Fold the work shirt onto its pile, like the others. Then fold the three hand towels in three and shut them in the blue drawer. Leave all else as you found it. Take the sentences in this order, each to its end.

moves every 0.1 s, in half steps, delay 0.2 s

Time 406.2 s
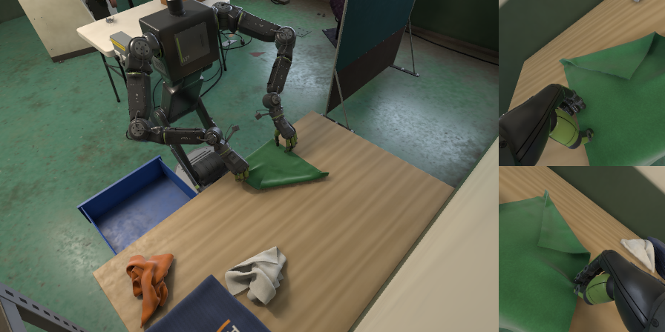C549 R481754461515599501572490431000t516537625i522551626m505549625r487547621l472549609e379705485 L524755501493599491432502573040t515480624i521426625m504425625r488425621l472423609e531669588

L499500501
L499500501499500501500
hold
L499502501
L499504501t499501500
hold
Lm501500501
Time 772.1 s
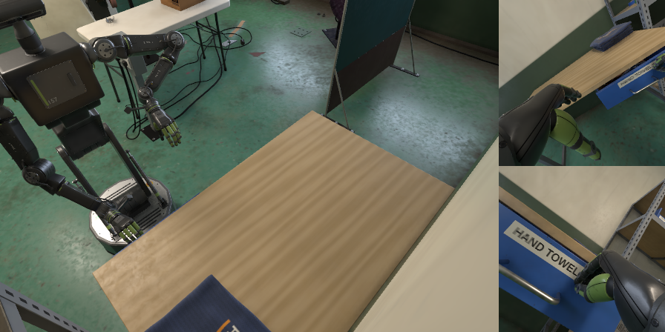C549 R375779403564557449545418464000t515541624i521551625m504548624r488551622l472552609e276725450 L396735497516593468436534569096t515512623i521394624m504394625r488393622l473399604e401671596

R507500493
R504498493
R504498493
R504498493
R504498493
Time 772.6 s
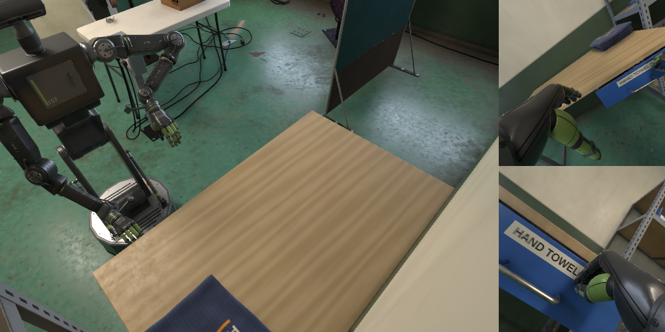C549 R377779401564557449545418465000t515541624i521551626m504548624r488551622l472552609e279723449 L396735497516593468436534569096t515512623i521394624m504394625r488393622l473399604e401671596

R504498493
R505498494
R504500496
R501500496
R501498496
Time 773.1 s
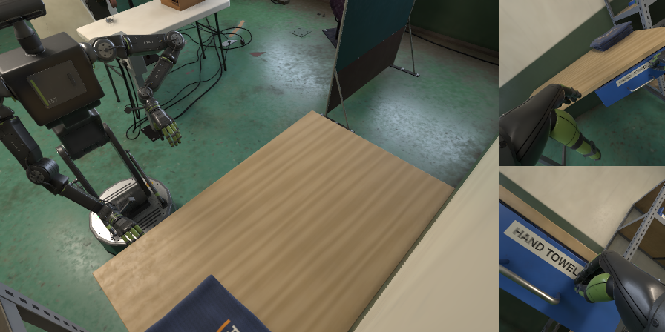C549 R378779400564557449545418464000t515541624i521551626m505548624r488551622l472552609e282722448 L396735497516593468436534569096t515512623i521394624m504394625r488393622l473399604e401671596

R503498497
R503498497
R503498497
R501498496
R501498496t500503498i500498499
